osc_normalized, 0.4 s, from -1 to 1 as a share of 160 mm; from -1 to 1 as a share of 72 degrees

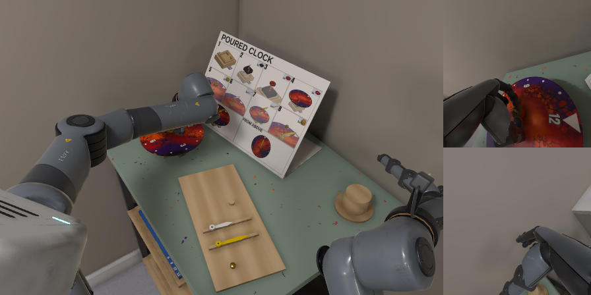R 636 -27 353, 67 73 -16, 70 -68 -21, 96, tips 17 -13 122, 29 106 123, 6 107 125, -18 107 121. L 543 628 52, 0 0 -100, 56 -83 -1, 10, tips 17 -27 108, 25 -64 109, 6 -45 65, -13 -42 58. Camera 129 -144 783, 46 57 -68, 77 -63 -1

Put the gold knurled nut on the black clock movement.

[0.000, 0.000, 0.000, 0.000, 0.000, 0.000, -1.00, 0.000, 0.000, 0.000, 0.000, 0.000, 0.000, 0.000, 0.000, 0.000, 0.000, 0.000, 0.000, -0.004, 0.012, -0.003, -0.002, 0.003, -0.309, 1.00, 0.007, -0.018, -0.004, -0.003, 0.020, -0.011, 0.000, 0.000, -0.006, -0.001, -0.006, -0.006]
